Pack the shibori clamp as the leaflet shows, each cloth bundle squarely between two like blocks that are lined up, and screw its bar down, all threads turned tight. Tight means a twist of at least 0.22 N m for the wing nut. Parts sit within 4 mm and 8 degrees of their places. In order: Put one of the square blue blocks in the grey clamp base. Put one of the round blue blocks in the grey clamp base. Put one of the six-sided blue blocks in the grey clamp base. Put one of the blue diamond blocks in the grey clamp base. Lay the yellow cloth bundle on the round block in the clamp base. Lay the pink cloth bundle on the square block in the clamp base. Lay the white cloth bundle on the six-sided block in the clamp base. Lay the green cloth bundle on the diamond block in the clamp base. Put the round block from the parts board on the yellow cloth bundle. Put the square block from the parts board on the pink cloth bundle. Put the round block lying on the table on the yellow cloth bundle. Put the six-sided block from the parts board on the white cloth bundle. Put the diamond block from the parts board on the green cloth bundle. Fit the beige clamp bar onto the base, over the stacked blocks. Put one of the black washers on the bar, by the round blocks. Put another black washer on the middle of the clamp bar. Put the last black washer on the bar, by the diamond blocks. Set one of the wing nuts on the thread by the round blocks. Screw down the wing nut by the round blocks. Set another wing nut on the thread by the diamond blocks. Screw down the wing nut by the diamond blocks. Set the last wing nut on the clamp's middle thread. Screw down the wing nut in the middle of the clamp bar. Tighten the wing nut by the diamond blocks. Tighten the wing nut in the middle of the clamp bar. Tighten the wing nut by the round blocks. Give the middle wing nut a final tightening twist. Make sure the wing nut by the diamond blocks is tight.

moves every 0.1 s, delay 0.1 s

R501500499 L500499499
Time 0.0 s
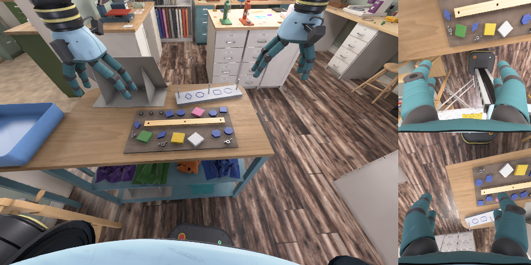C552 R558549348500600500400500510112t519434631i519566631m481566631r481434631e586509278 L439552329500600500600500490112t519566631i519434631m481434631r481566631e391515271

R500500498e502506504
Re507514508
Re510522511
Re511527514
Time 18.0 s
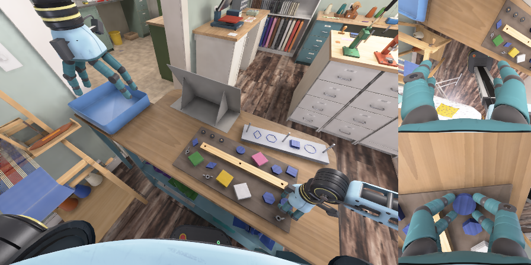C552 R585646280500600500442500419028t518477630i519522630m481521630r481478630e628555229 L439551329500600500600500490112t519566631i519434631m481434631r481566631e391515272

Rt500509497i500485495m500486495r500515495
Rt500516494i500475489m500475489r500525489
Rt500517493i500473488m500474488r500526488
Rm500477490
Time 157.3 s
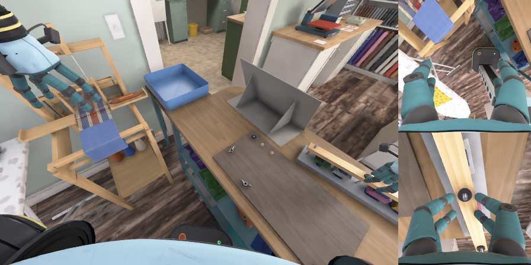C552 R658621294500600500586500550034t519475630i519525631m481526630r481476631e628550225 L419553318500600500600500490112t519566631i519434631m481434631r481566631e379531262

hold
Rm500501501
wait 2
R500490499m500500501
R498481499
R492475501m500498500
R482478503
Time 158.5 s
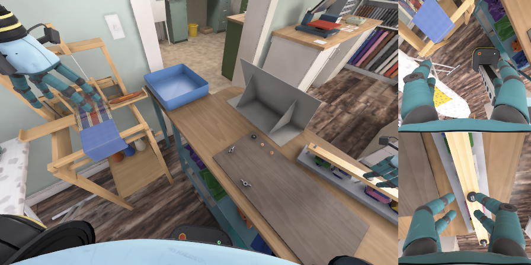C551 R651613296501600500586499550034t518475631i519525631m481526631r481475631e628549223 L419553318500600500600500490112t519566631i519434631m481434631r481566631e379531262

R427511528
R426512532
R426514536
R428514539
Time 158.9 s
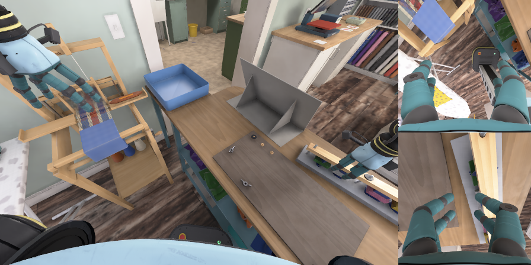C551 R628617305501600500586499550036t518474631i519526631m481526631r481474631e628551229 L419553318500600500600500490112t519566631i519434631m481434631r481566631e379531262

R430514542e493515554
R432514545501500501500
R435514549
R437514551
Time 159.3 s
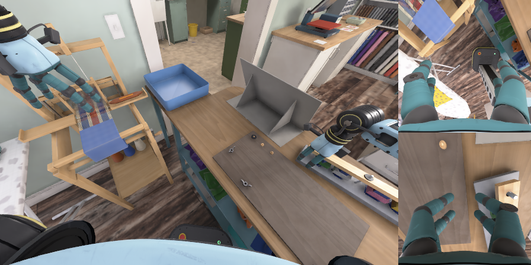C552 R605622318501600499586500550036t518474631i519526631m481526631r481474631e627556245 L419553318500600500600500490112t519566631i519434631m481434631r481566631e379532262

R440514554
R444513555
R450512553
R457511549
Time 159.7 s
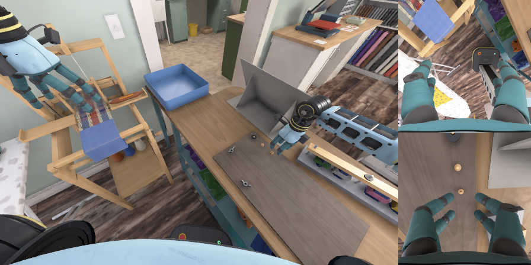C552 R588626332500600499586500550036t518474631i519526631m481526631r481474631e618562266 L419553318500600500600500490112t519566631i519434631m481434631r481566631e379532262

R466509541
R475507532
R485504520
hold
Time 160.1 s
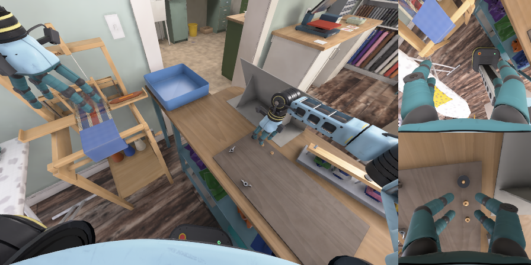C552 R573630349500600499586500550036t518474631i519526631m481526631r481474631e605565280 L419553318500600500600500490112t519566631i519434631m481434631r481566631e379532261

hold
hold
hold
hold
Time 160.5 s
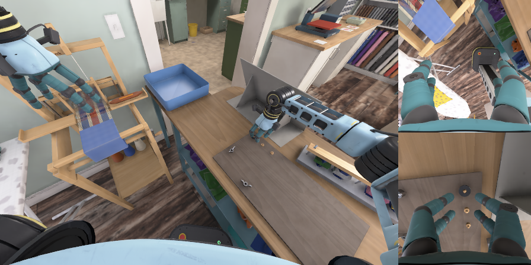C552 R571630351500600500586500550036t518474631i519526631m481526631r481474631e603565282 L419553318500600500600500490112t519566631i519434631m481434631r481566631e379532261

hold
hold
R501500499
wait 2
R501508499
R501515498
R501519498
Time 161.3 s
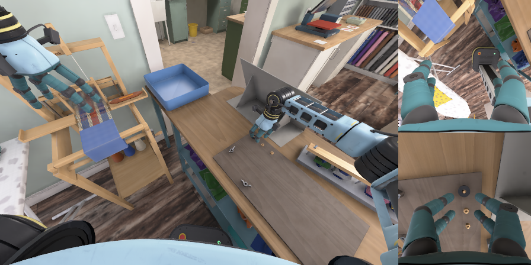C552 R572631352500600500586500550036t518474631i519526631m481526631r481474631e603565282 L419553318500600500600500490112t519566631i519434631m481434631r481566631e379532261

R501518498t500505500i500495500m500496500r500504500
R501514499
R500509499t500506500m500496500r500504500
R500505499t500505500i500496500m500496500r500504500
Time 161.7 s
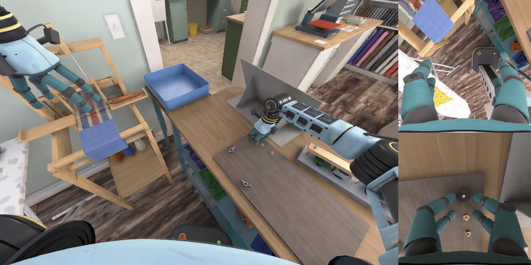C552 R572637351500600500586500550028t518478631i519522631m481524631r481477631e602568282 L419553318500600500600500490112t519566631i519434631m481434631r481566631e379532261

Rt500503500i500496500m500496500r500504500
Rm500496500r500504500
Rt500504499i500495499m500496499r500504499
Rt500508497i500490496m500492497r500508497
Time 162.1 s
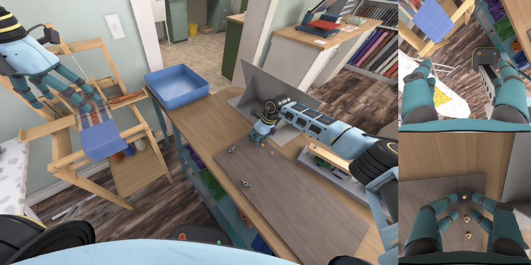C552 R572638351500600500586500550023t518481631i519520631m481520631r481480631e602568282 L419553318500600500600500490112t519566631i519434631m481434631r481566631e379532262

Rt500511496i500486495m500488496r500511496
R501497499t500509497m500491497
R501491499t500510497m500493498r500507498
R502485498t500509498i500488496m500498500r500502500
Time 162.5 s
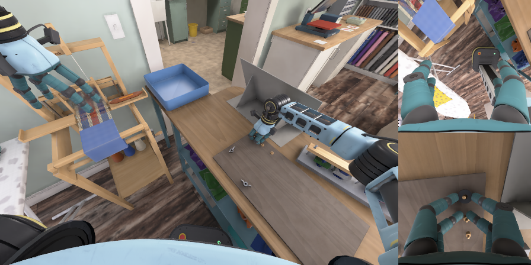C552 R572638351500600500586500550020t518483631i519519630m481509627r481491627e602568282 L419553318500600500600500490112t519566631i519434631m481434631r481566631e379532261

R504481497t500507498i500490497m500502501r500498501
R512478490500499500500t500505499i500493498m500505502r500495502
R524474480500498500500t500504499i500495499m500507502r500493502
R535473467500496500500t500503499i500496499m500507502r500493502
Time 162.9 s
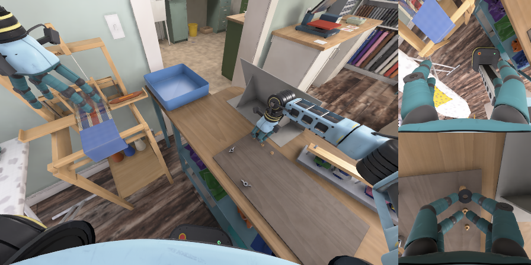C552 R574632350500600500586500551020t518483631i519519631m481511628r481489628e604566281 L419553318500600500600500490112t519566631i519434631m481434631r481566631e379532261

R542476454499494500500t500502499i500497499m500506502r500494502
R545480446499493500500i500497499m500505501
R545483441499492500500i500496499m500502501
R547485442499492500500t500504499i500492498m500497499r500503499
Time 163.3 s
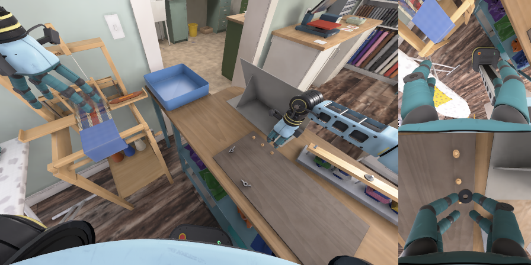C552 R587624337500600501583499556022t518482631i519520631m481517630r481483630e616562269 L419553318500600500600500490112t519566631i519434631m481434631r481566631e379532261

R550485444499491500500t500507498i500488496m500493498r500506498
R556485454498491500500i500488496r500507498
R563485467498491500500
R567486484498492500500t500505499i500491498m500499500r500501500
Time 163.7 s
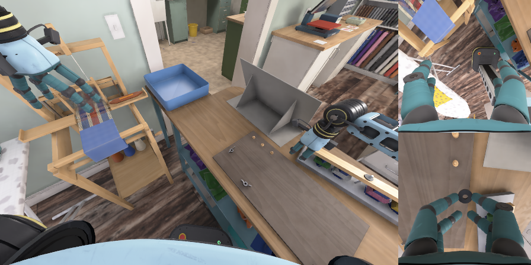C552 R600620322500600501578499563020t518483631i519519631m481513629r481487629e626557249 L419553318500600500600500490112t519566631i519434631m481434631r481566631e379532262

R566487500499493500500t500504499i500494498m500503501r500497501
R558488511499494500500t500503500i500495499m500505502r500495502
R547489517500495500500i500496499m500505502r500495502
R533492515t500502499i500497499m500504501r500495501
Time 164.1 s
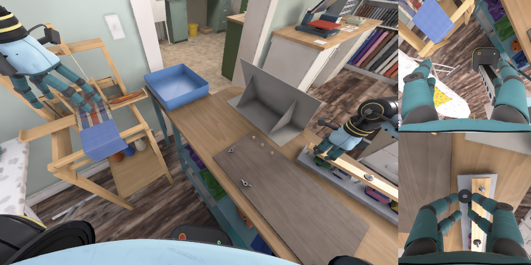C552 R623616321499600500572501570021t518482631i519519631m481514630r481486630e627555244 L419553318500600500600500490112t519566631i519434631m481434631r481566631e379532262

R519495509t500502499m500503500
Ri500497499m500503500r500497500
Ri500498499
Rt500504499i500494498m500498499r500502499
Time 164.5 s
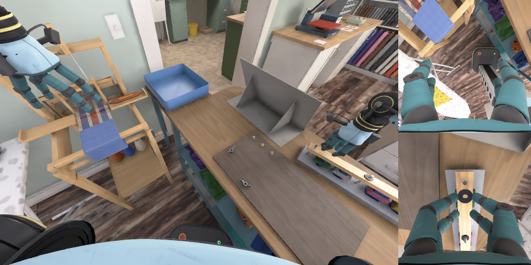C552 R629614324499600500570501571022t518482631i519520631m481518630r481482630e626555247 L419553318500600500600500490112t519566631i519434631m481434631r481566631e379532262

Rt500506498i500490497m500494498r500506498
Rt500507498i500488497m500492498r500508498
hold
R499499500i500490497m500498499r500503499
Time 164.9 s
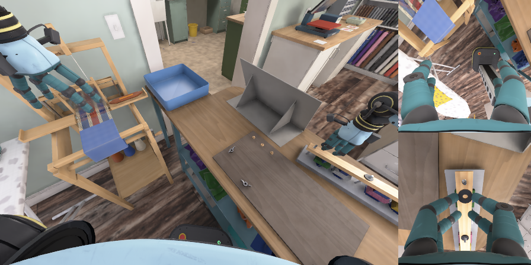C552 R629614324500600500570500571020t518483631i519519631m481513629r481487629e626555247 L419553318500600500600500490112t519566631i519434631m481434631r481566631e379532262

Rt500505499i500493498m500502501r500498501
Rt500503499i500495498m500504501r500496501
Ri500496499m500505502r500495502
Rt500502499i500496499m500505501r500495501
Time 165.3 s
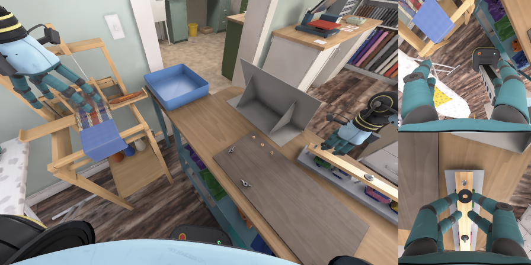C552 R629614324500600500570500571021t518483631i519519631m481514629r481487629e626555248 L419553318500600500600500490112t519566631i519434631m481434631r481566631e379532262

R499500499i500497499m500504501r500496501
Rt500502500r500497501
R498500500t500504499i500494498m500498500r500501500
R493502504t500506499i500490497m500494499r500506499
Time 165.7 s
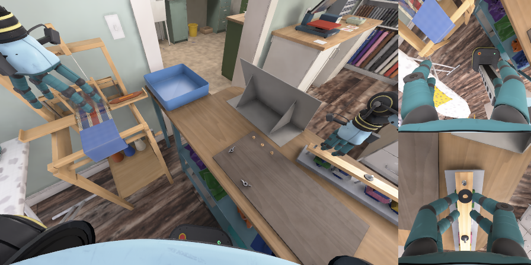C552 R629614324500600500570500571021t518482631i519520631m481518630r481482630e626555248 L419553318500600500600500490112t519566631i519434631m481434631r481566631e379532262

R488505509t500506498r500505498e497500512
R489507509t500505498i500492498m500498499r500502499
R493507506t500503499i500494498m500502500r500499500
R497507502i500495499m500504501r500497501
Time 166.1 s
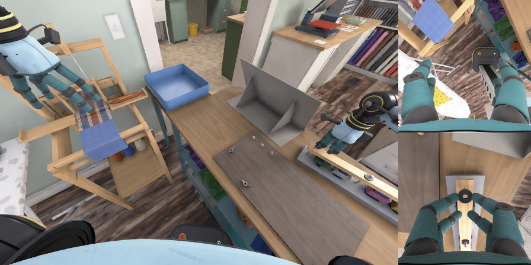C552 R626616327500600500570500571020t518483631i519519631m481513629r481487629e625556250 L419553318500600500600500490112t519566631i519434631m481434631r481566631e379532262

R499507499t500502500i500496499m500504501r500496501
R500507498i500497499m500503501
R500507499m500503501r500497501
hold
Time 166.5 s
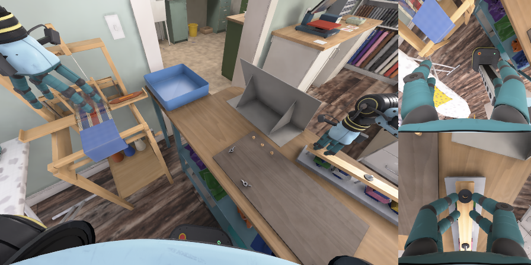C552 R626618327500600500570500571021t518482632i519520631m481517630r481483630e625556251 L419553318500600500600500490112t519566631i519434631m481434631r481566631e379532262

Ri500498500r500498501
R499500499t500502499
Rm500501500
hold
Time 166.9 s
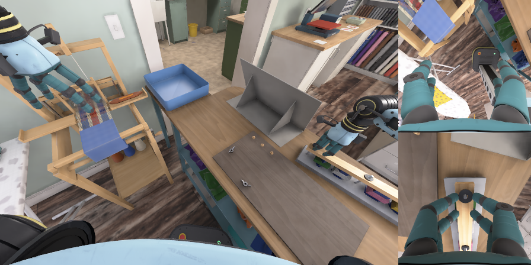C552 R626620327500600500570500571022t518483631i519521632m481518631r481481631e625556251 L419553318500600500600500490112t519566631i519434631m481434631r481566631e379532262

hold
R500503499
R500505499t500501500
R500505499i500499500
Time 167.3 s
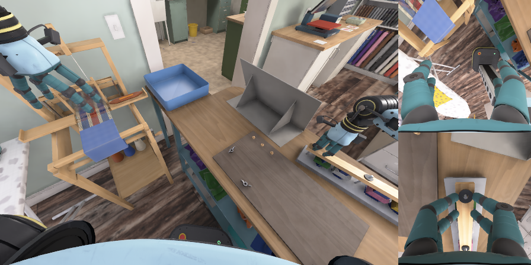C552 R626620327500600500570500571022t518483631i519521632m481519631r481481631e625556251 L419553318500600500600500490112t519566631i519434631m481434631r481566631e379532262

Rt500499500i500501500m500501500r500499500
Rt500497500i500504500m500503500r500496500
Rt500494500i500506500m500506500r500494500
Rt500492500m500505500
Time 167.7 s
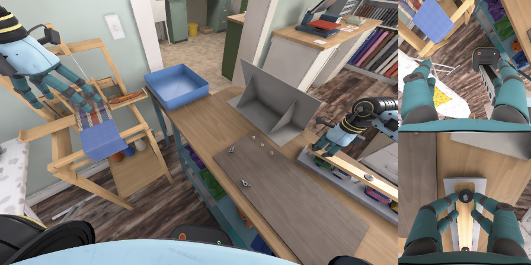C552 R626621327500600500570500571026t518481631i519523632m481521631r481479631e625557251 L419553318500600500600500490112t519566631i519434631m481434631r481566631e379532262

Rt500493500i500502499
Rt500497500i500500499
hold
Rt500501500i500499500
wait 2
R500489499
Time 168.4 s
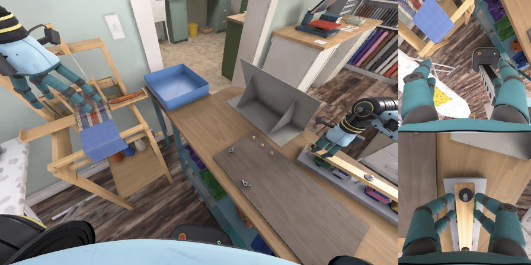C552 R626621327500600500570500571035t518475631i519525631m481525631r481475631e625557251 L419553318500600500600500490112t519566631i519434631m481434631r481566631e379532262

R499480498
R496474492
R493475483500499500500
R487482469500498500500
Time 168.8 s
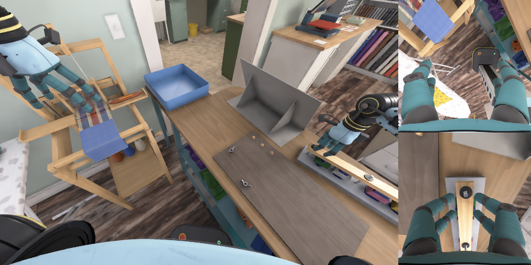C552 R626617327500600500570500571034t518475631i519525631m481525631r481475631e625556250 L419553318500600500600500490112t519566631i519434631m481434631r481566631e379532262

R482489456500497500500t500505500i500495500m500496500r500505500
R477494445499496500500
R475497438499495500500t500505500i500495500m500496500r500505500
R474498438499495501500t500505500i500495500m500496500r500505500
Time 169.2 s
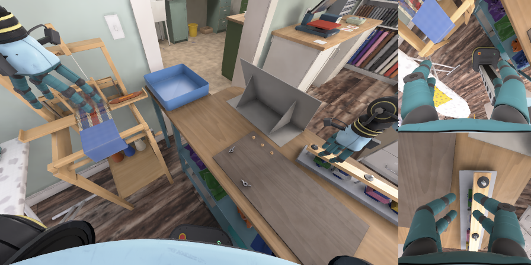C552 R621612315501600501568499573028t518478631i519522631m481522631r481478631e628553238 L419553318500600500600500490112t519566631i519434631m481434631r481566631e379532262

R475498441499495501500m500496500e498489449
R478498450499496501500t500504499i500495499m500495499r500505499e496492457
R483499459499497501500t500501500i500499500m500498500r500501500
R489500473
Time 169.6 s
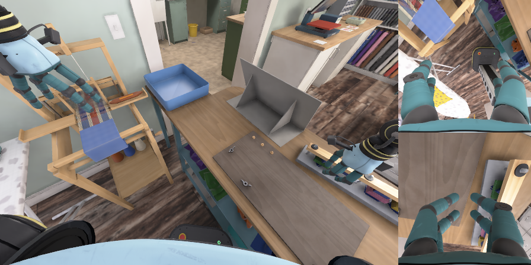C551 R614611297501600501564498577018t518483631i519517631m481518631r481483631e628548222 L419553318500600500600500490112t519566631i519434631m481434631r481566631e379531262

hold
hold
hold
hold
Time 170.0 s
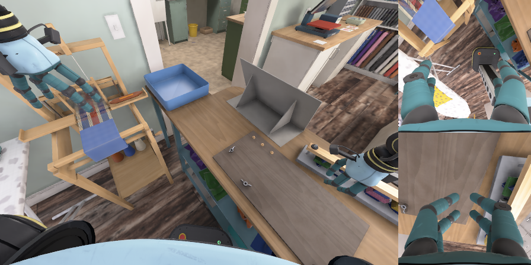C551 R611611291500600500563499577017t518483631i519517631m481517631r481483631e627547216 L419553318500600500600500490112t519566631i519434631m481434631r481566631e379531262

R499499499
R499499500
R500499502500499500500 B499501498
R500500506 B497502495
R500500510500498500500 B496504492
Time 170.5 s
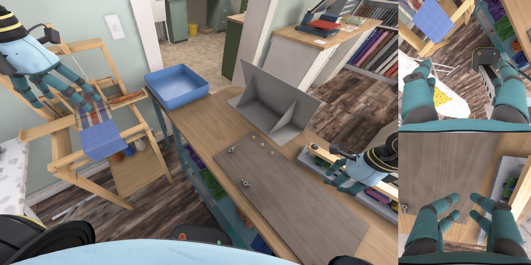C552 R611611291500600500563500578018t518483631i519517631m481517631r481483631e627548216 L419553318500600500600500490112t519566631i519434631m481434631r481566631e379532262

R500499513500498500500 B495505490
R499499517500497500500 B494506488
R499499521500496500500 B493507486
R499500525500496500500 B492508484
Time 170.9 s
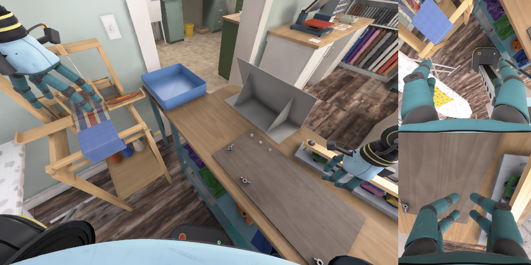C552 R611611295500600500561500579018t518483631i519517631m481517631r481483631e628548221 L419553318500600500600500490112t519566631i519434631m481434631r481566631e379532262

R499500528501495500500 B490508482
R498499530501495500500 B490509480
R497499532501494499500 B489510479
R496499535501494499500 B489511478
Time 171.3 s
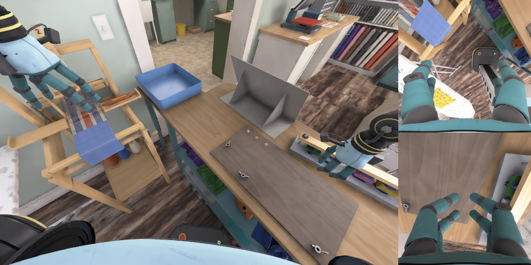C552 R611611303500600500557501582018t518483631i519517631m481517631r481483631e628550229 L419553318500600500600500490112t519566631i519434631m481434631r481566631e379532262

R495500537500494499500 B488511477
R495499538500494500500 B488512476
R495499538501494500500 B488512476
R494499538501494500500 B488512476
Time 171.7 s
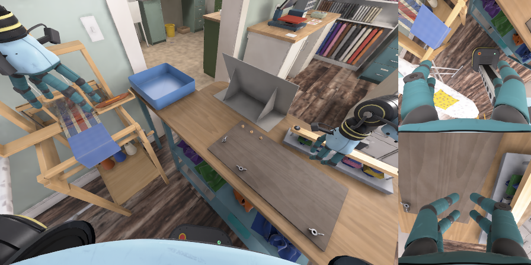C552 R610611315500600499552501586018t518483631i519517631m481517631r481483631e628553241 L419553318500600500600500490112t519566631i519434631m481434631r481566631e379532262

R493499538501494500500 B488511476
R493499537501494500500 B488511477
R492499535501494500500 B489511478
R492500534501494499500 B489510478
